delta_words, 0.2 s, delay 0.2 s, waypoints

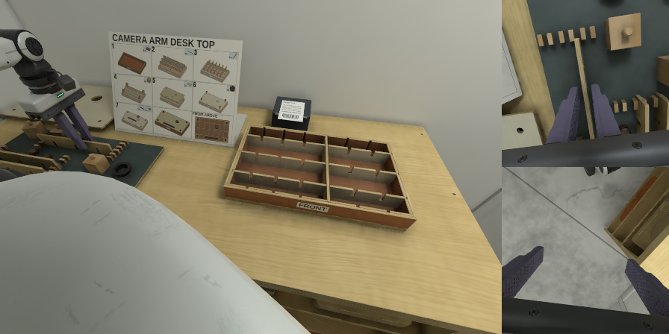R 451 297 -125, 0 100 0, -28 0 96, 128. L -489 414 503, -1 100 0, -20 0 -98, 20. Base. Head 41 46. Camera 459, 0 72 69, 100 0 0

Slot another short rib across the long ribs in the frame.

R right 0 L down 3 near 1 tipnear 1 close 20 B500500500
